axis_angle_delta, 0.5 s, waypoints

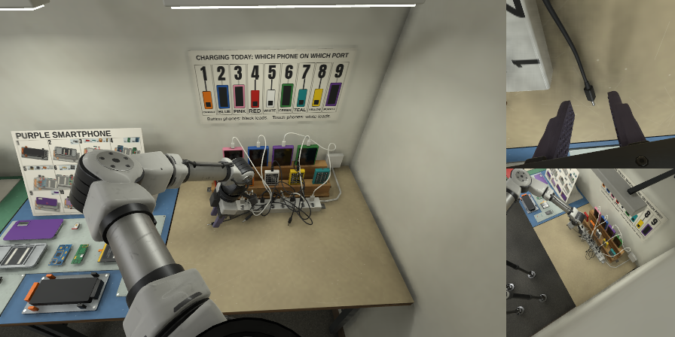R 730 102 33, -7 41 -91, -98 -21 -1, 39. Base. Head -3 44. Camera 252 -4 724, 72 -3 -69, -5 -100 0

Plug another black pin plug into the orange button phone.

position: -0.1 0.0 -1.8; rotation: -0.65 -0.51 -0.56 0.1; gripper: 2.0
base: 0.0 0.0 0.0
